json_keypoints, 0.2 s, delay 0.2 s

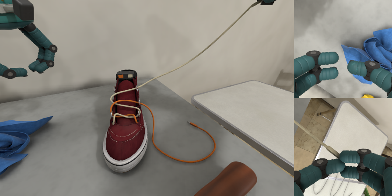R 470 -328 1097, 39 -32 -86, 62 -61 50, 0, tips 0 -7 129, 12 4 130, -12 3 130. L 509 168 963, 8 -1 -100, -79 60 -7, 11, tips 0 14 129, 12 -14 131, -12 -13 131. Base. Head -12 30. Camera 196 -19 1059, 85 -18 -50, -21 -98 0
{"right": {"points": [423.0, -290.5, 1200.6, 464.1, -322.3, 1091.9, 476.4, -334.4, 1102.0], "thumb": [0.0, -6.5, 128.8], "index": [11.5, 4.1, 130.3], "middle": [-11.5, 3.2, 129.9]}, "left": {"points": [499.6, 169.3, 1082.9, 497.1, 177.8, 962.3, 521.7, 159.1, 964.4], "thumb": [0.0, 14.4, 129.4], "index": [11.5, -13.8, 130.9], "middle": [-11.5, -13.4, 130.7]}, "base": [0.0, 0.0, 0.000], "head": [-0.209, 0.526]}

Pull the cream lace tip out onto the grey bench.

{"right": {"points": [422.9, -286.5, 1197.6, 464.0, -318.2, 1088.9, 476.3, -330.3, 1099.0], "thumb": [0.0, -4.1, 127.3], "index": [11.5, 2.4, 128.9], "middle": [-11.5, 2.7, 129.3]}, "left": {"points": [499.6, 169.4, 1082.9, 497.1, 177.9, 962.2, 521.7, 159.2, 964.3], "index": [11.5, -13.7, 131.0], "middle": [-11.5, -13.6, 130.7]}}
